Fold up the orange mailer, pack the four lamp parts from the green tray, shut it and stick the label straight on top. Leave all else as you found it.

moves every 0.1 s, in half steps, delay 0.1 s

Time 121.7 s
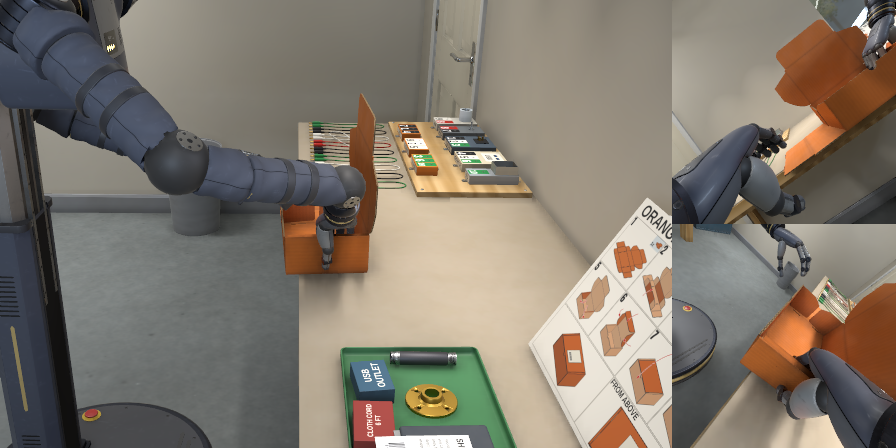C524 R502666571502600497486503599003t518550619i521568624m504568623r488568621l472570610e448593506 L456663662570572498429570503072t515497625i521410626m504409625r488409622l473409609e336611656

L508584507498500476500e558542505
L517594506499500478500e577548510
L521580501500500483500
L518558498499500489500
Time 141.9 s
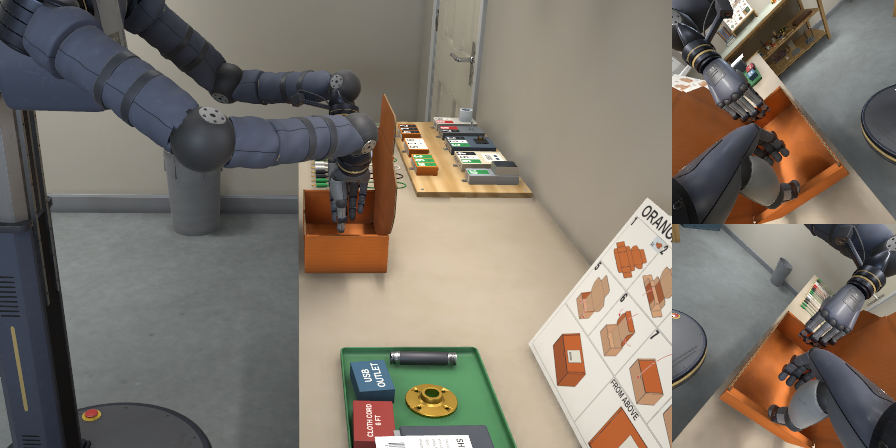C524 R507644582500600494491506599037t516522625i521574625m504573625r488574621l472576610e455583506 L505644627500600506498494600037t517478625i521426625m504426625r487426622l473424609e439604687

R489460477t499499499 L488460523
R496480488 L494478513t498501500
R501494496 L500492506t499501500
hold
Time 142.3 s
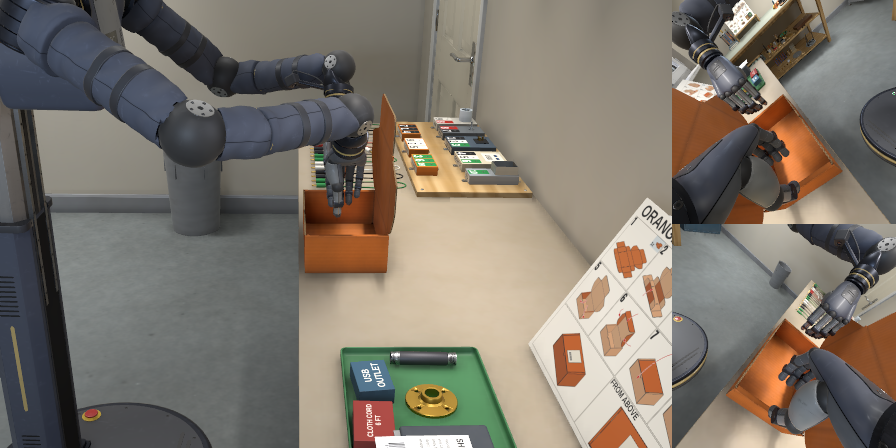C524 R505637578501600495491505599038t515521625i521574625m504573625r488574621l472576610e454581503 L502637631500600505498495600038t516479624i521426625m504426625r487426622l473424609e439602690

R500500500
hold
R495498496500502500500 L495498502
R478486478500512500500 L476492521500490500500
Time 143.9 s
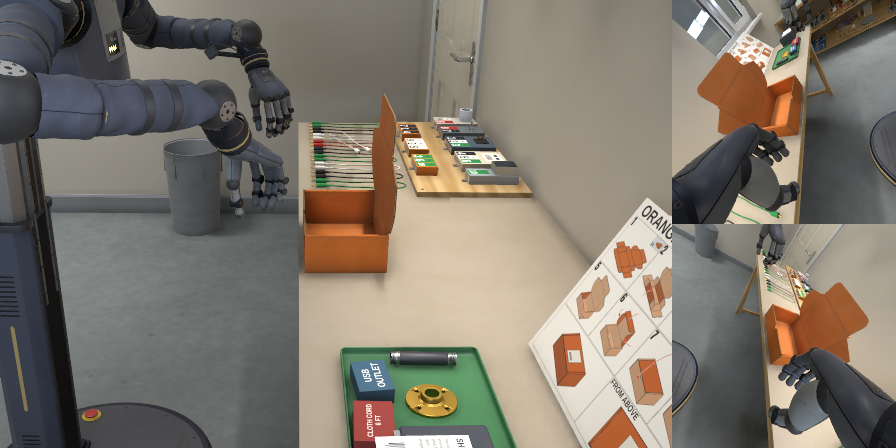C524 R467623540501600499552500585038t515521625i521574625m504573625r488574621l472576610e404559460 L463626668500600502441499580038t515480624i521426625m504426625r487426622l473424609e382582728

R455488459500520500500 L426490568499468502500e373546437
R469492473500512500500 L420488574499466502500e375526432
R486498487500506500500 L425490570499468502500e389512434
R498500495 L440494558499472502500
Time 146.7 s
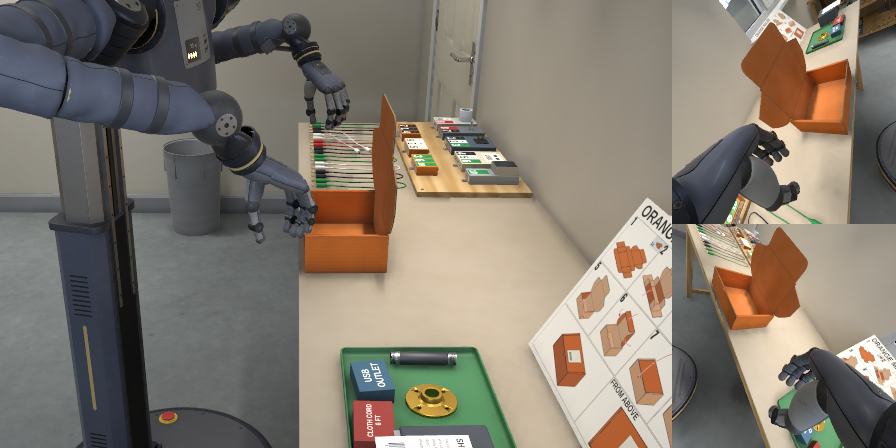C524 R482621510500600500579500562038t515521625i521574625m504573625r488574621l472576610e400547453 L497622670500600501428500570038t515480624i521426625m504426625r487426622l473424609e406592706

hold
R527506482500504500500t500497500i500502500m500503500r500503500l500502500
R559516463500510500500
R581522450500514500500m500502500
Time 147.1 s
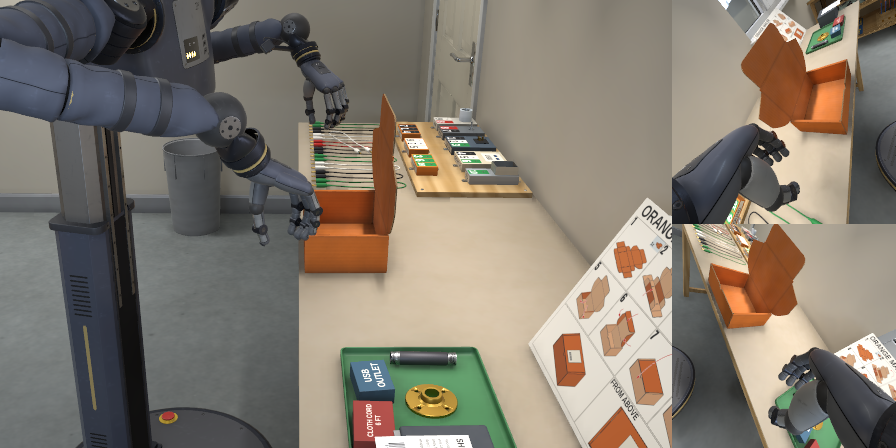C524 R487622506500600500581500559042t515519624i521575625m504576626r488576621l472577610e403550452 L496622671501600501428500570038t515480624i521426625m504426625r487426622l473424609e406592706

R587522443500516500500
R588522441500516500500
R587522443500514500500
R589522444498514499500
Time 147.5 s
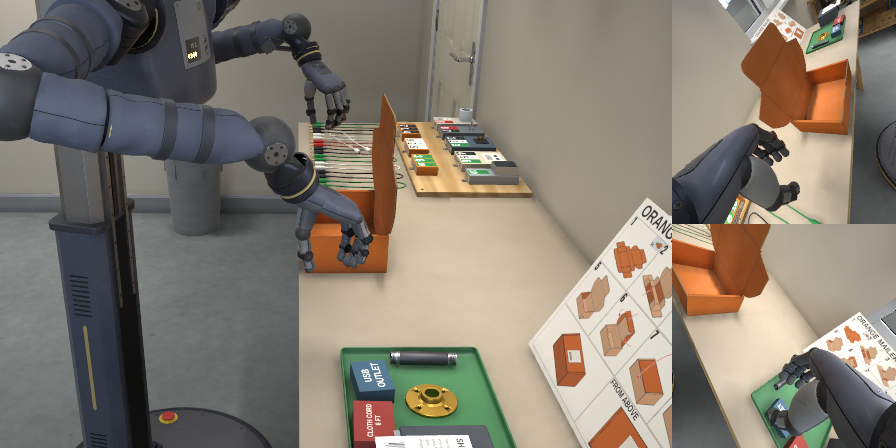C524 R504627495500600500586500551043t515518624i521576625m504576626r488576621l472578610e412557452 L496622670500600501428500570038t515480624i521426625m504426625r487426622l473424609e406592706

R590522442499516497500
R590524440499516497500
R590524442498516499500e567530515
R584522446498514499500
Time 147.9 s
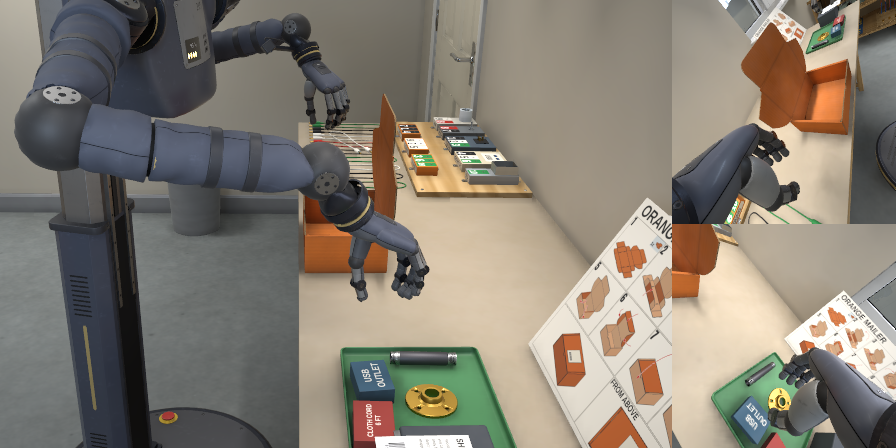C524 R526633481500600500592500539043t515518624i521576625m504576626r488577621l472578610e429568455 L496622670500600501428500570038t515480624i521426625m504426625r487426622l473424609e406592706

R574522451498514499500
R557528463498512499500
R541538474499512497500
R523552483499512497500
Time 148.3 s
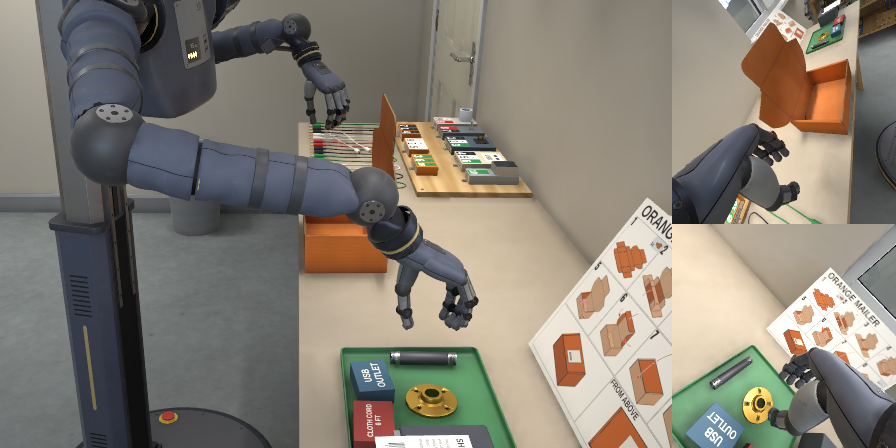C524 R539639473500600500595500530043t515518624i521576625m504576626r488577621l472578610e439573459 L496622670500600501428500570038t515480624i521426625m504426625r487426622l473424609e406592706

R510564491500510500500
R503564497500510500500
R502556501498508499500
R500532500
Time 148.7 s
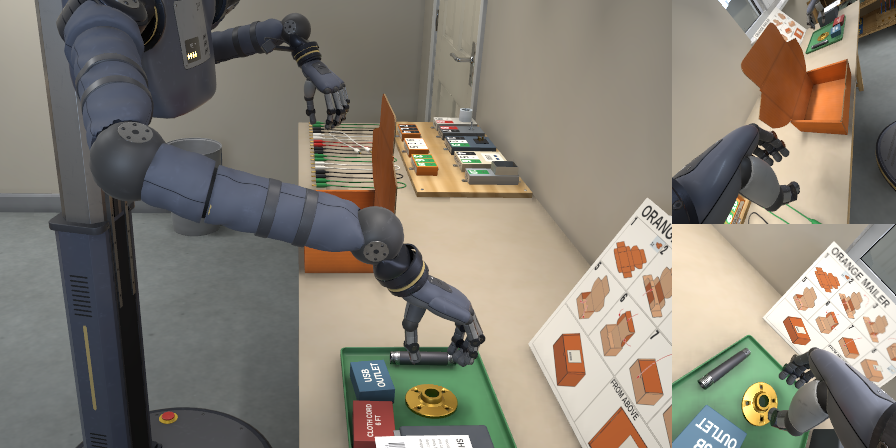C524 R540651472499600500597500524043t515518624i521576625m504576626r488577621l472578610e442578462 L496622670500600501428500570038t515480624i521426625m504426625r487426622l473424609e406592706

hold
hold
R500498500
hold
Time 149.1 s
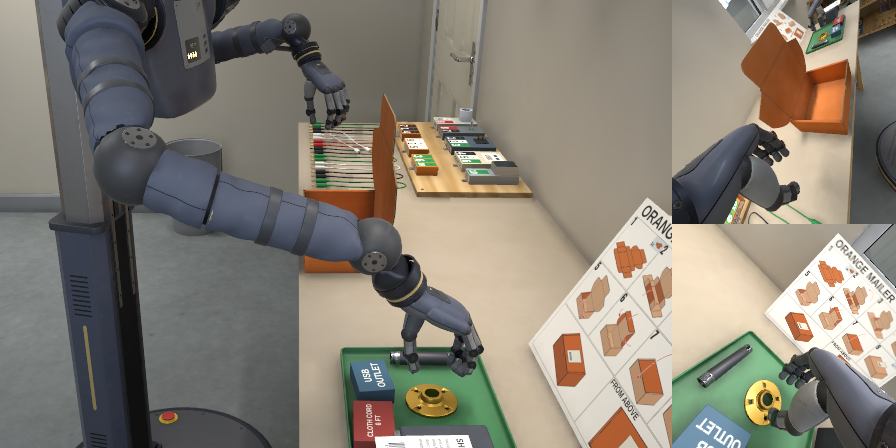C524 R540653472500600500597500523043t515518624i521576625m504576626r488577621l472578610e442580463 L496622670500600501428500570038t515480624i521426625m504426625r487426622l473424609e406592706

hold
R502498501
R502498501
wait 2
R500522500500502500500
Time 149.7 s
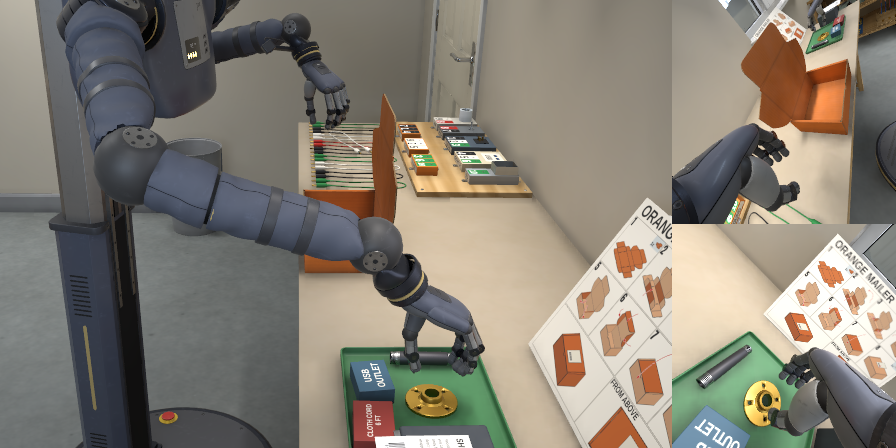C524 R541653472500600500597500523043t515518624i521576625m504576626r488577621l472578610e443580463 L496622670500600501428500570038t515480624i521426625m504426625r487426622l473424609e406592706

R501544498502502501500
R500550500
R500542500
R500534500
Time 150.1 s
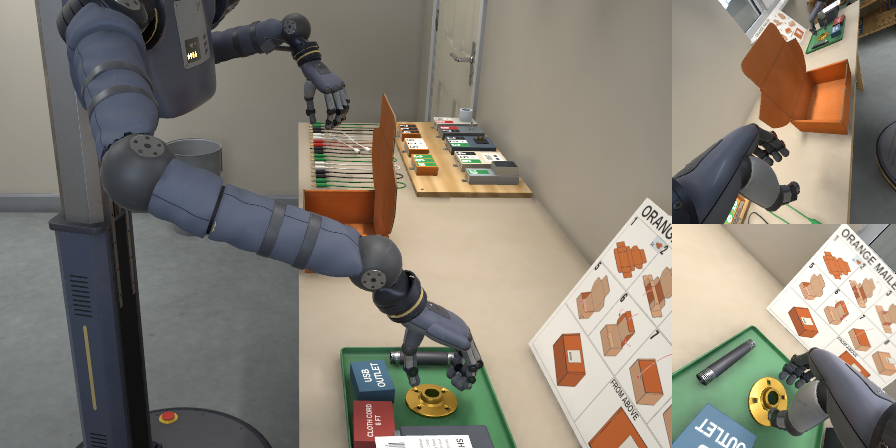C524 R541661472499600501597500522043t515518624i521576625m504576626r488577621l472578610e445584466 L496622670500600501428500570038t515480624i521426625m504426625r487426622l473424609e406592706

R498526499
hold
hold
hold
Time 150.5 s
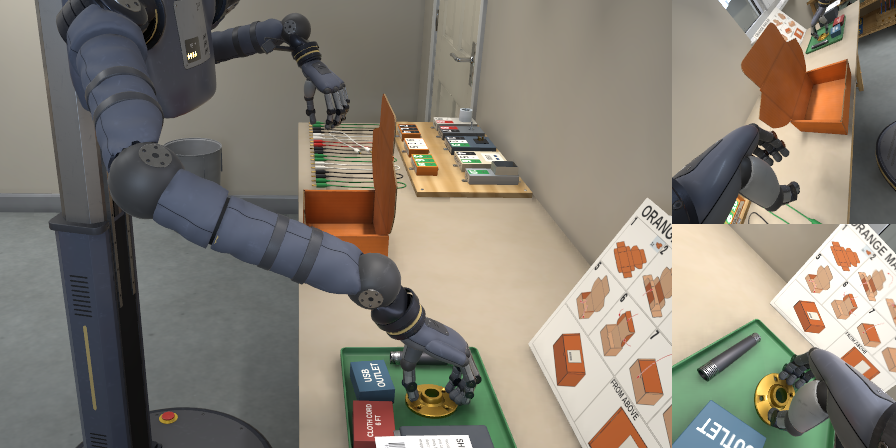C524 R541665472500600500597500522043t515518624i521575625m504576625r488577621l472578610e445586467 L496622670500600501428500570038t515480624i521426625m504426625r487426622l473424609e406592706

Rt500505500i500496500m500496500r500496500l500497500
Rt500506500i500495500m500495500
Rm500495500r500496500l500497500
R500504500t500505500i500495500m500495500r500496500l500496500
Rt500505500i500495500m500495500r500496500
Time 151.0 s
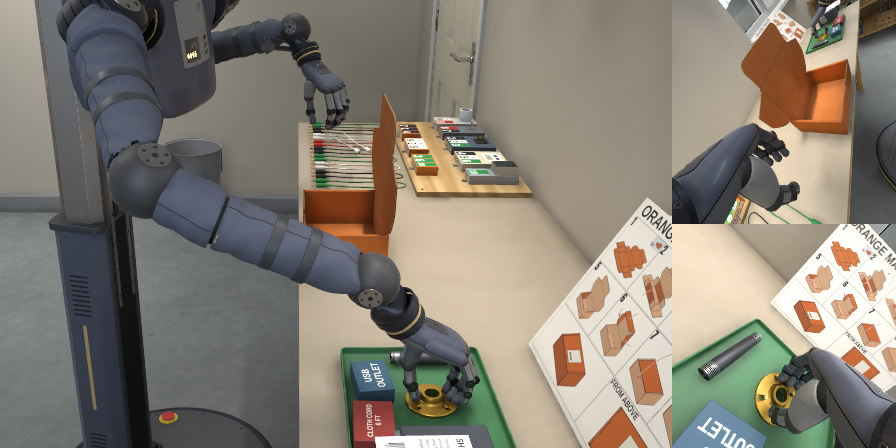C524 R541665472500600500597500522034t515522625i521571625m504571625r488572621l472575610e445586467 L496622670500600501428500570038t515480624i521426625m504426625r487426622l473424609e406592706

Rt500505500i500495500m500495500r500496500l500496500
Rt500506500i500495500m500495500r500496500l500495500
Rt500506500i500495500m500495500r500496500l500495500
Rt500504500i500495500m500499500r500496500l500494500
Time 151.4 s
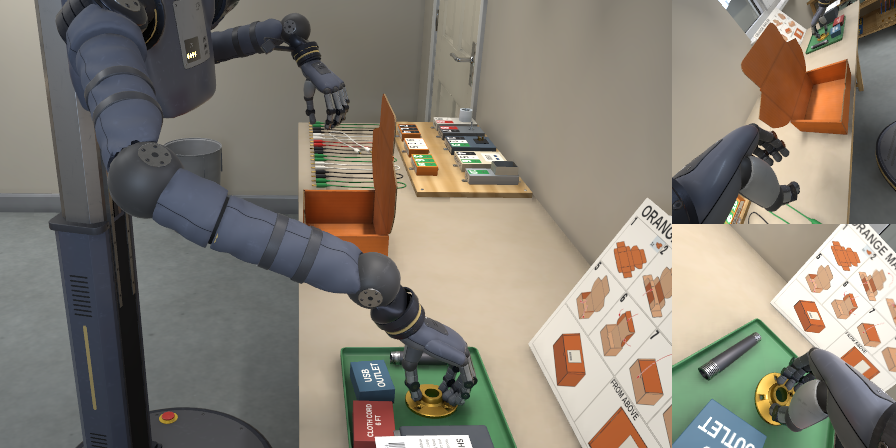C524 R541665472499600500597501522027t515524625i521566625m504566625r488568621l472570610e445586467 L496622670500600501428500570038t515480624i521426625m504426625r487426622l473424609e406592706

Rt501510498i500497499m500498499r500493500l500493500
Rt502518495i499494498m500496498
Rt502525492i499490496m500494497
hold
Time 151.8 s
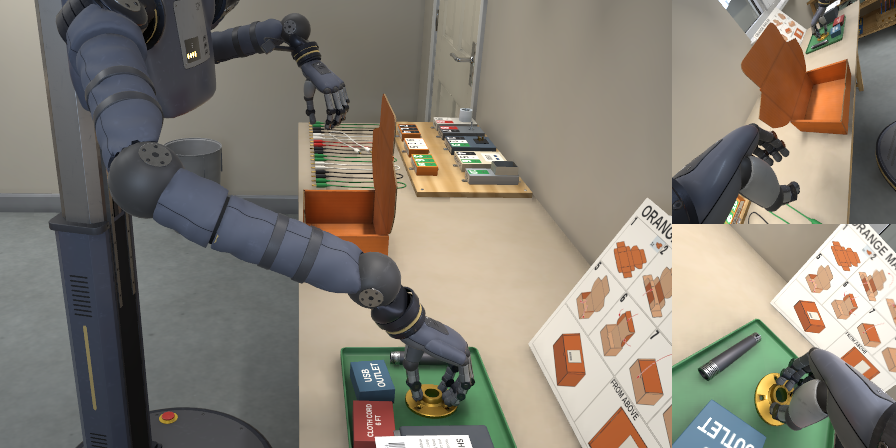C524 R541665472499600500597501522023t515526625i521564626m504565625r488560621l472562610e445586467 L496622670500600501428500570038t515480624i521426625m504426625r487426622l473424609e406592706

Ri499488496m501492497r500498500l500499500
Ri499487496
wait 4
L503500499
hold
hold
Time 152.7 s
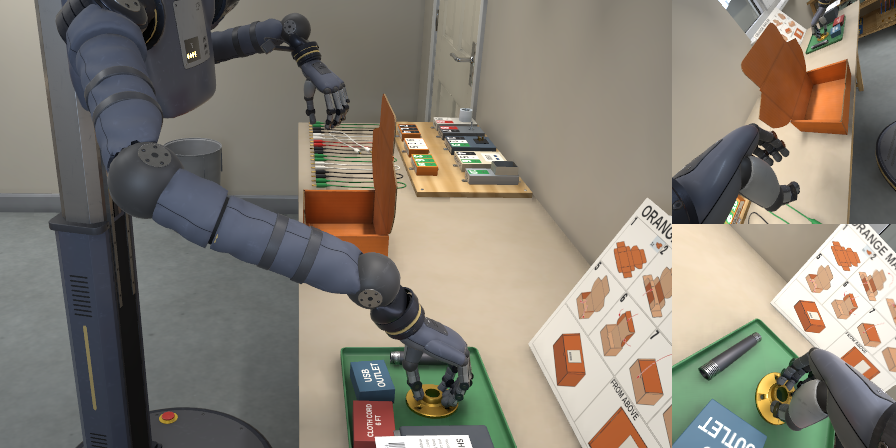C524 R541666472499600500597500522022t515527624i521564625m504565625r488558621l472560610e445586467 L496622670500600501428500570038t515480624i521426625m504426625r487426622l473424609e406592706

hold
R503474499e496480488
R503444499501498498500
R503416499501490498500t501520494i500488496
R497404503500478500500t501522493i500487496m500491497
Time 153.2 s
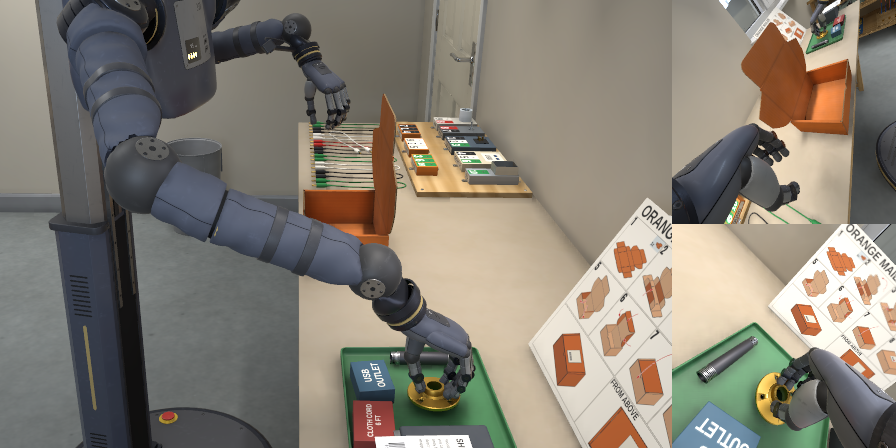C524 R541660472500600500597500523022t515528624i521564625m504565625r488558621l472560610e444583465 L497622670500600501428500570038t515480624i521426625m504426625r487426622l473424609e406592706

R496406507500474500500
R493424514500476500500
R491446526500478500500
R484462539500478500500
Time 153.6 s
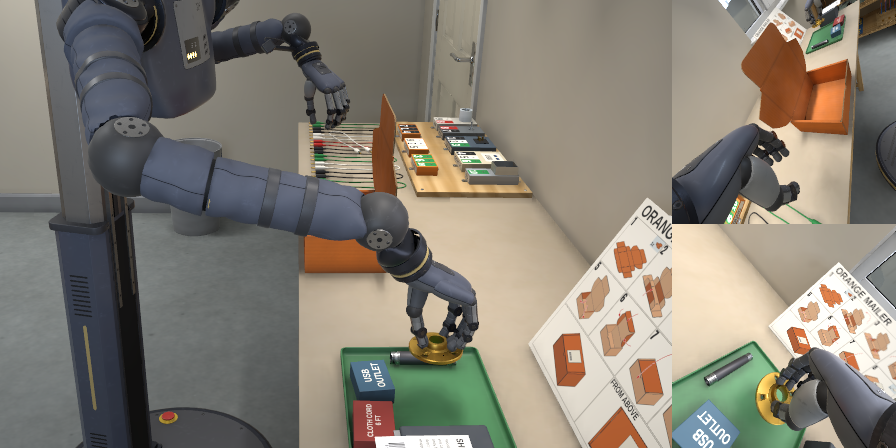C524 R540640474500600500591500541022t515528624i522564625m503565626r488558621l472560610e441575460 L497622670500600501428500570038t515480624i521426625m504426625r487426622l473424609e406592706

R475476559500476500500
R467488577500474500500e489492494
R462496593502472501500e491492495
R460498598502470501500e494500498
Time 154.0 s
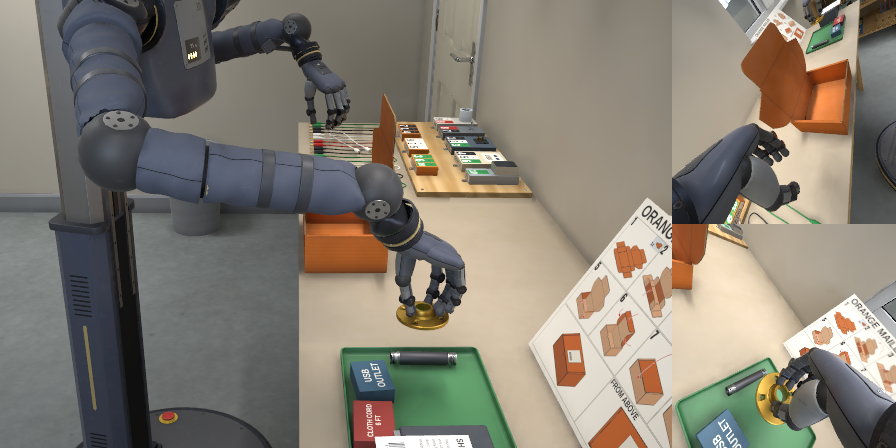C524 R535636485500600500584500555022t514528624i522564625m503565626r488558621l472560610e439574459 L497622670500600501428500570038t515480624i521426625m504426625r487426622l473424609e406592706

R459500600500470500500e499506502
R459500602500470500500
R459498602502470501500
R457498601502468501500
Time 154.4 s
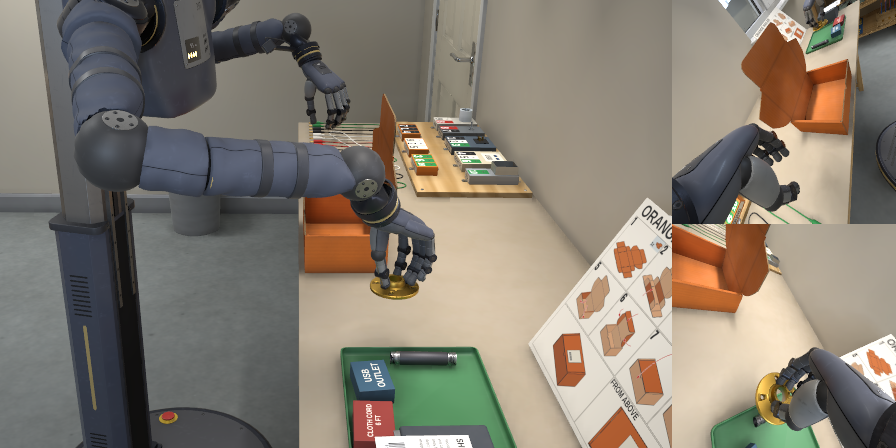C524 R526636507500600500569500572022t514528624i522564625m503565626r488558621l472560610e439574459 L497622670500600501428500570038t515480624i521426625m504426625r487426622l473424609e406592706

R457498600500468500500
R459500602500470500500
R459500600499470502500
R459498600501470503500e537516521
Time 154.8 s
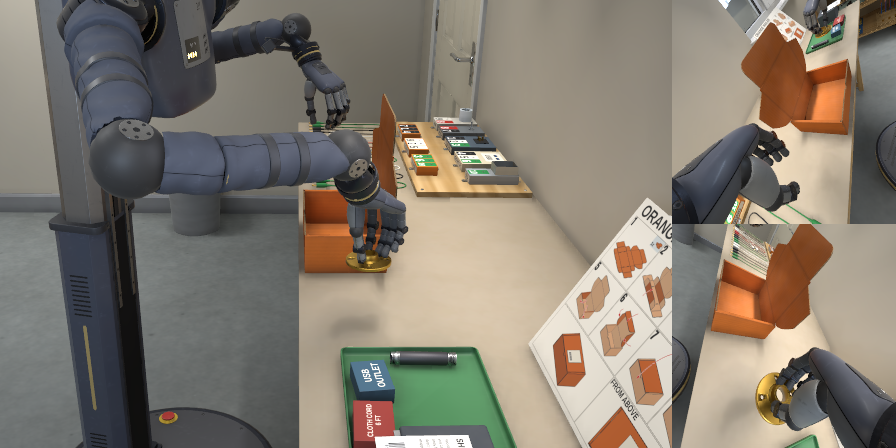C524 R516636532500600500548500588022t514528624i522564625m503565626r488558621l472560610e444579463 L497622670500600501428500570038t515480624i521426625m504426625r487426622l473424609e406592706

R461498601502470501500e540516524
R462498603500470500500
R468498605500470500500
R476498606500470500500
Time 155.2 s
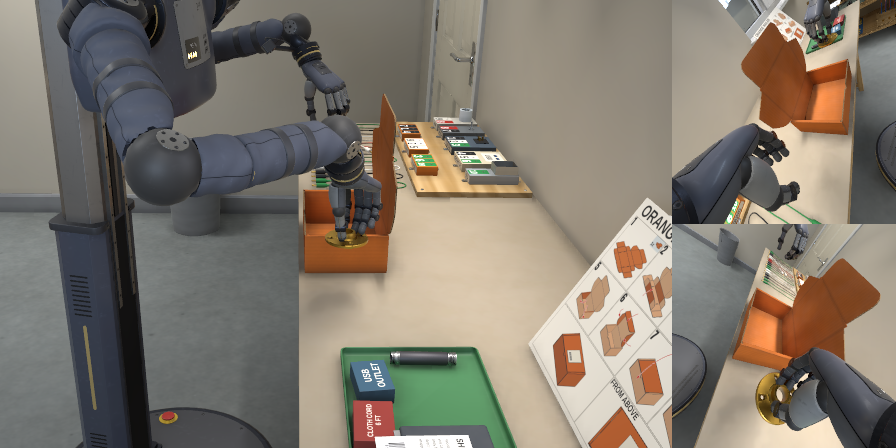C524 R507636554500600500527500596022t514528624i522564625m503565626r488558621l472560610e455584471 L497622670500600501428500570038t515480624i521426625m504426625r487426622l473424609e406592706

R486498607500468500500
R493498607502470501500
R493498599502472501500
R494500585500476500500
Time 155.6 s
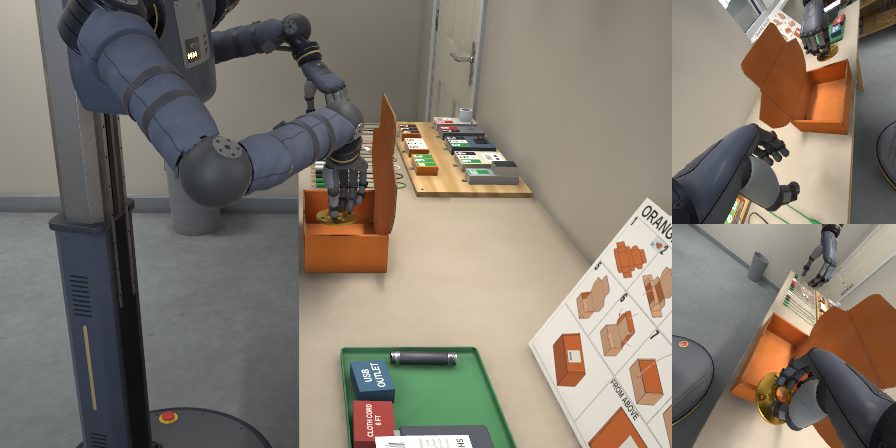C524 R505636574499600500507500600022t514528624i522564625m503565626r488558621l472560610e466588482 L497622670500600501428500570038t515480624i521426625m504426625r487426622l473424609e406592706

R498506563501482498500t503521493i498488496m501490496
R496518541501488498500
R497538520
R499554508502498501500e495518513
